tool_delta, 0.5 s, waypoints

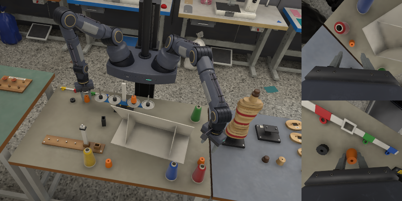R -352 1074 1092, 5 99 -12, 93 0 37, 34. L 342 932 655, 0 100 0, -60 -1 80, 58. Base. Camera 1099, 4 70 71, 100 -6 0

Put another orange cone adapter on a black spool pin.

R500500500500500500489 L501501597500500500500 B500500500
